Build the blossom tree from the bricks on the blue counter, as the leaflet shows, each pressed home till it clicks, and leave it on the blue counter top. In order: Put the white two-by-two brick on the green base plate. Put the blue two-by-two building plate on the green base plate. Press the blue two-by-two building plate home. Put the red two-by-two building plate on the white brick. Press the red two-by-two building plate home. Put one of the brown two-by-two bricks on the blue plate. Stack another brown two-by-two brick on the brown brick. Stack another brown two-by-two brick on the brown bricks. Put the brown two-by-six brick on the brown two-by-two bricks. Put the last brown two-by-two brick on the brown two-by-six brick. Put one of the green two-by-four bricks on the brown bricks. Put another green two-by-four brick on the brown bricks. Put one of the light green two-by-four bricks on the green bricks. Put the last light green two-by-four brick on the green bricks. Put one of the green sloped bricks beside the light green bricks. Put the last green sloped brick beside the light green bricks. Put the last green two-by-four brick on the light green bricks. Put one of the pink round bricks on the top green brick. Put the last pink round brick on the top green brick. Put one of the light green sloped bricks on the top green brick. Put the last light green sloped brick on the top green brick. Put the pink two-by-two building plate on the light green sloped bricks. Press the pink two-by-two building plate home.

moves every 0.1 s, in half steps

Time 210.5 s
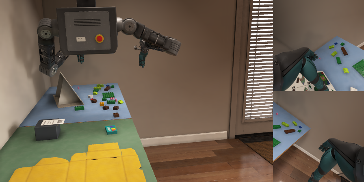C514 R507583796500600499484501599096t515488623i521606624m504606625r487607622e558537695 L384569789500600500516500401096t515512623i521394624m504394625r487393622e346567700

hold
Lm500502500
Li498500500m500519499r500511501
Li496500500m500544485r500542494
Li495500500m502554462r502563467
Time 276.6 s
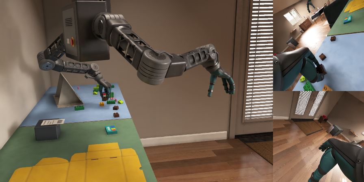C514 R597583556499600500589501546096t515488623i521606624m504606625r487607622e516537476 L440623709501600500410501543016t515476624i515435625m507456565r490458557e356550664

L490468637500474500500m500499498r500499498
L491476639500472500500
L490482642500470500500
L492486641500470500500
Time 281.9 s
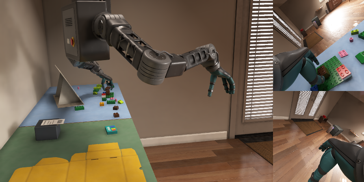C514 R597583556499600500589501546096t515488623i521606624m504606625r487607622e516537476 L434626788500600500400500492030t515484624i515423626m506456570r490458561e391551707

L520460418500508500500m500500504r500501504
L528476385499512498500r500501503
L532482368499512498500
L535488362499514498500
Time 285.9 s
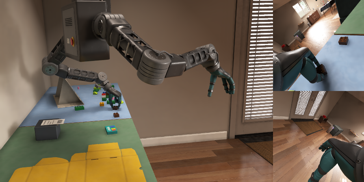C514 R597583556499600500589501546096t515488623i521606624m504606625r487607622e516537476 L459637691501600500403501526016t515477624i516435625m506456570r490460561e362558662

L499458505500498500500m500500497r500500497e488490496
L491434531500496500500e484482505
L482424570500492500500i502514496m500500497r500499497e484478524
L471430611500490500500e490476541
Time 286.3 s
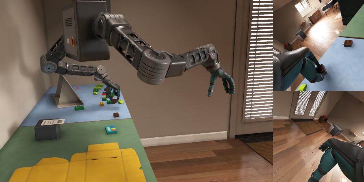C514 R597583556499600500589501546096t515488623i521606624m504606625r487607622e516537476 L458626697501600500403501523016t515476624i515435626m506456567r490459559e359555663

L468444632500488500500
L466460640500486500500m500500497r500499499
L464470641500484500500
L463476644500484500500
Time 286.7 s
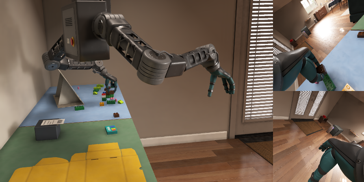C514 R597583556499600500589501546096t515488623i521606624m504606625r487607622e516537476 L450616728501600500401501512016t515476624i516435626m507456563r490458557e360552673

L463480644501484502500m500499499r499499499
L463482644501484502500
L463486644500484500500
L463488644500486500500
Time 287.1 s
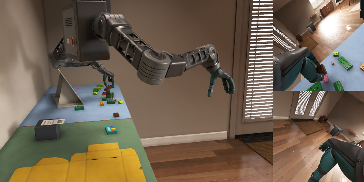C514 R597583556499600500589501546096t515488623i521606624m504606625r487607622e516537476 L442613757501600500400501501016t515476624i516435626m506455562r489457556e367551686

L463492644501486502500
L465498638501488502500
L468510629501488502500
L476522599503492501500
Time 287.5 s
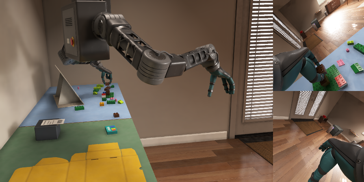C514 R597583556499600500589501546096t515488623i521606624m504606625r487607622e516537476 L435613784501600500400501493016t515476624i516435626m506455562r489457556e379548702

L487536552503494501500
L495536515
L498524501
hold
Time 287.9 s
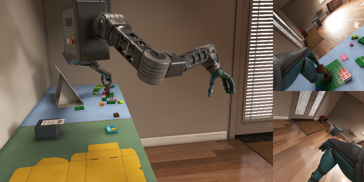C514 R597583556499600500589501546096t515488623i521606624m504606625r487607622e516537476 L434618788501600500400501492016t515476624i516435626m506455562r489457556e386548706

hold
hold
hold
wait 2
L502508499
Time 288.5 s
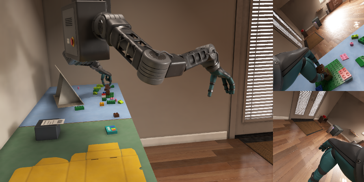C514 R597583556499600500589501546096t515488623i521606624m504606625r487607622e516537476 L434618788501600501400501491016t515476624i516435626m506455562r489457556e386548706

L503518498497498499500
L502526496
L502526499
L503520501
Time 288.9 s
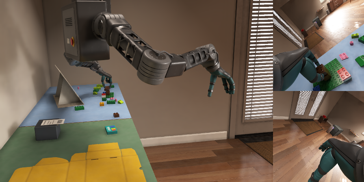C514 R597583556499600500589501546096t515488623i521606624m504606625r487607622e516537476 L434622787501600499400501491016t515476624i516435626m506455562r489457556e388550706

L504512502
L504510502
L501510502
hold
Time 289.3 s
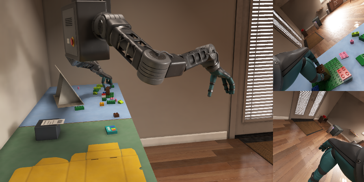C514 R597583556499600500589501546096t515488623i521606624m504606625r487607622e516537476 L435625788501600500400501491016t515476624i516435626m506455562r489457556e390550707

hold
hold
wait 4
Lt503476493i504523492m500500501r501500501
Lt504464486i506534484
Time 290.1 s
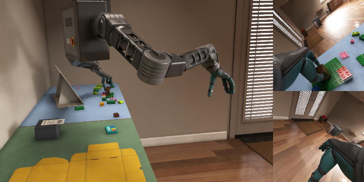C514 R597583556499600500589501546096t515488623i521606624m504606625r487607622e516537476 L435625788501600500400501491016t515476624i517435626m506455563r490457556e390550707

L498504501t505462485i506536482
L498504501500502500500t505461484i505537481r500500499
L497506499
L498508497
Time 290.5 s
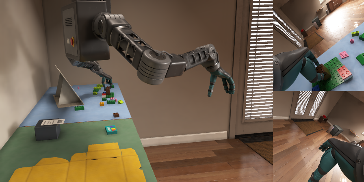C514 R597583556499600500589501546096t515488623i521606624m504606625r487607622e516537476 L435625788501600500400501491015t515475624i516435626m507455563r490457556e391550708

L499514494
L497520490
L497526488
L494526487
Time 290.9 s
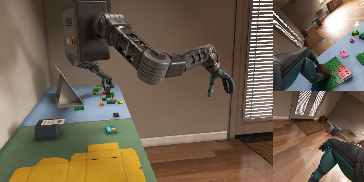C514 R597583557499600500589501546096t515488623i521606624m504606625r487607622e516537476 L435626788501600501400501491015t515475624i516435625m507455563r490457556e391551707

L496526486
L496526486
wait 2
L497518490t502480494i503521493
L499510494t500499500i500501500
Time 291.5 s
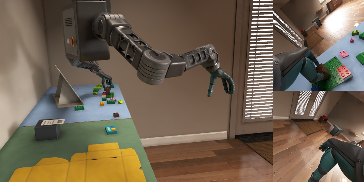C514 R597583557499600500589501546096t515488623i521606624m504606625r487607622e516537476 L435626788501600500400501491016t515475624i515435626m507455563r490457556e391551707

L500504496t500502500i500498500
L500500500t500503500i500496500
L501496502t500509500i500490500m500500502r500501502
L500490504t500502500i500497500m500501505r500502504
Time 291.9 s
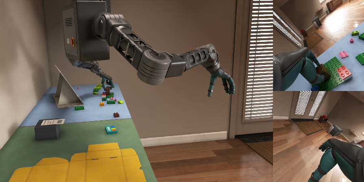C514 R597583556499600500589501546096t515488623i521606624m504606625r487607622e516537476 L435626788501600500400501491023t515480624i515429626m507455564r490457556e392551707

L499470503t500506500i500491500m500501507r500502506
L499448498500502500500m500501507r500502506e464480498
L504428484501512502500m500500505r500501505
L507424470501524502500i500499499m500500503r500500504
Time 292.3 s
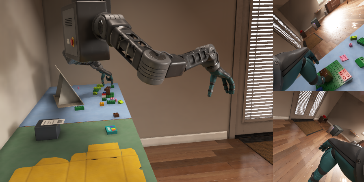C514 R597583556499600500589501546096t515488623i521606624m504606625r487607622e516537476 L435615787500600501400500497032t515485624i515421626m507456573r490460564e385547707

L510442463501524502500m500500502
L508470467500518500500
L504492479
hold
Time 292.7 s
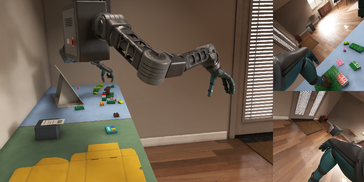C514 R597583556499600500589501546096t515488623i521606624m504606625r487607622e516537476 L436609781500600501400500507032t515486624i515421625m507456574r490460566e380545705

hold
hold
hold
B501503500
B504511500
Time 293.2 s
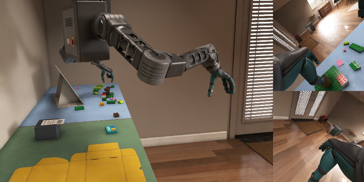C514 R597583556499600500589501546096t515488623i521606624m504606625r487607622e516537477 L436609781500600501400500507032t515486624i515421625m507456574r490460566e380545705

B508523500
B512536500
B515547500
B518556500
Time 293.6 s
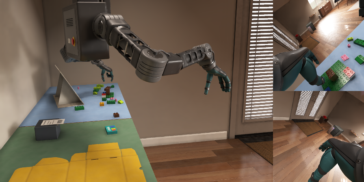C514 R596583567499600500589501546096t515488623i521606624m504606625r487607622e514537490 L435609792500600501400500507032t515486624i515421625m507456574r490460566e378545719

L499498503 B520562500
B521565500
B521566500
B521564500
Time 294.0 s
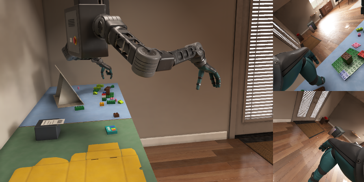C514 R591583596499600500589501546096t515488623i521606624m504606625r487607622e510537516 L430609821500600501400500507032t515486624i515421625m507456574r490460566e374545745

B519559500
B517552500
B514543500
B510532500
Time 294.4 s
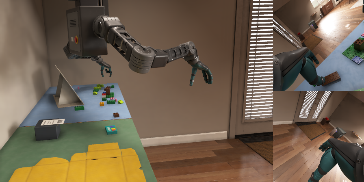C514 R587583617499600500589501546096t515488623i521606624m504606625r487607622e506537539 L426609842500600501400500507032t515486624i515421625m507456574r490460566e370545768

B505517500
hold
hold
hold
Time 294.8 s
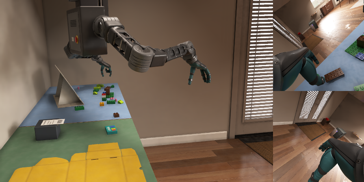C514 R586583623499600500589501546096t515488623i521606624m504606625r487607622e505537543 L426609848500600500400500507032t515486624i515421625m506456574r490460566e369545772

hold
hold
hold
hold
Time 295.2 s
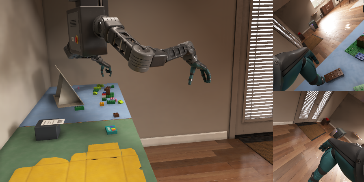C514 R586583623499600500589501546096t515488623i521606624m504606625r487607622e505537543 L426609848500600501400500507032t515486624i515421625m507456574r490460566e369545772

hold
L502522492500504500500
L501546483500508500500
L501574478500514500500
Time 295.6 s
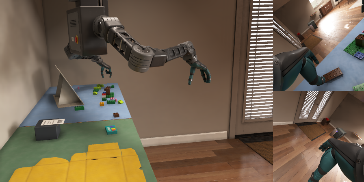C514 R586583623499600500589501546096t515488623i521606624m504606625r487607622e505537543 L426613847500600501400500510032t515486624i515421625m507456574r490460566e370547772

L501584483501516497500
L502572492501512497500
L501550497500506500500
L500524500
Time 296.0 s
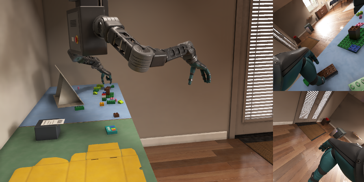C514 R586583623499600500589501546096t515488623i521606624m504606625r487607622e505537543 L426627844501600500402501518032t515486624i515421625m507456574r490460566e377551772

L500510500
hold
hold
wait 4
L499500498
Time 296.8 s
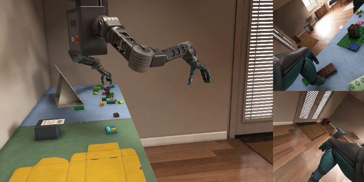C514 R586583623499600500589501546096t515488623i521606624m504606625r487607622e505537543 L426628844501600501402500518032t515486624i515421625m507456574r490460566e378552772

hold
hold
hold
L502510499
L502520499
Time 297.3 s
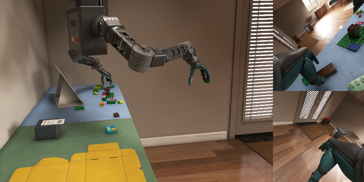C514 R586583623499600500589501546096t515488623i521606624m504606625r487607622e505537543 L426629844501600501402500518032t515486624i515421625m507456574r490460566e378552772

L502528499499500498500
L502530499t500495500i500504500
L500528500
L500522500t500495500i500504500
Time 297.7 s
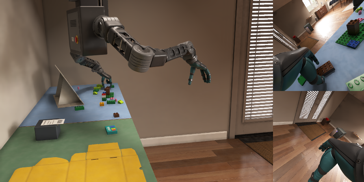C514 R586583623499600500589501546096t515488623i521606624m504606625r487607622e505537543 L426635844502600500402501518027t515482624i515424625m506456574r490460566e382554772

L500514500t500496500i500504500
L500510500t500497500
Lt500497500i500503500
Lt500497500i500503500
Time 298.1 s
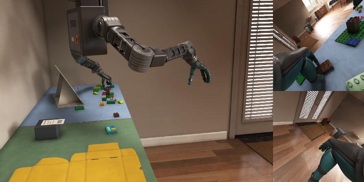C514 R586583623499600500589501546096t515488623i521606624m504606625r487607622e505537543 L426637844501600500402501518021t515478624i515428625m507456574r490460566e384554773

Lt500496500i500503500
Lt500496500i500503500
Lt500496500i500503500
Lt500501500i500499500
Lt500496499i500504499
Lt501490498i501510498m500500497r500500497
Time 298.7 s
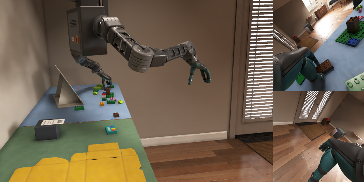C514 R586583623499600500589501546096t515488623i521606624m504606625r487607622e505537543 L426637844501600500402501518017t515475624i515430625m507456574r490460566e383554773

Lt501486497i501513497
L500484500m500500497r500500497
L501454502t501486497i502513497m500500497r500500497
L516418504500498500500m500500497
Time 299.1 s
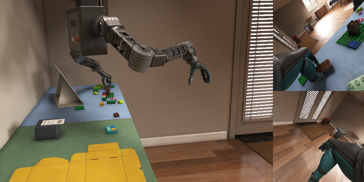C514 R586583623499600500589501546096t515488623i521606624m504606625r487607622e505537543 L426631844501600500402501518014t515473624i515432625m507456569r490460561e381553772

L546392507m500500497r500500497
L584388512500496500500m500500497r500499497e489468521
L614406518501496502500
L628432518m500500497r500499498
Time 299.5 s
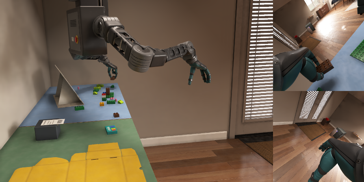C514 R586583623499600500589501546096t515488623i521606624m504606625r487607622e505537543 L444611847500600501401500515014t515473624i516432625m507456566r490459558e378548776

L631454519500496500500
L608478516m500499498r500499498
L573504512
L535516504
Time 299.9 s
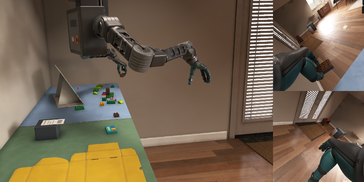C514 R586583623499600500589501546096t515488623i521606624m504606625r487607622e505537543 L462607850500600501401500514015t515473624i516432625m507455564r490458556e393547781

L513514499
hold
hold
hold
B499497501
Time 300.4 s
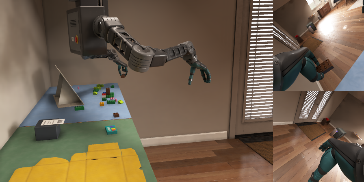C514 R586583623499600500589501546096t515488623i521606624m504606625r487607622e505537543 L464609850500600501401500514015t515473624i516432625m507455564r490458556e395548781

B496489505
B492476511
B488464517
B485453522
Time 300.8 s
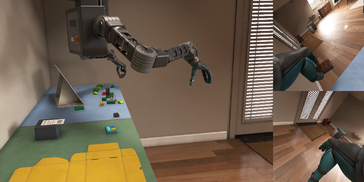C514 R588583619499600500588501548096t515488623i521606624m504606625r487607622e510537537 L460609843500600501401500511015t515473624i516432625m507455564r490458556e393548772

B481445526
B477439529
B475436530
B474436530
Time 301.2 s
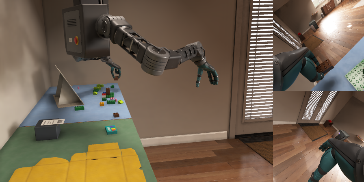C514 R594583607499600500584501555096t515488623i521606624m504606625r487607622e522537519 L449609819500600501400500503015t515473624i516432625m507455564r490458556e387548744

B473439529
B474445527
B477453524
B481463519
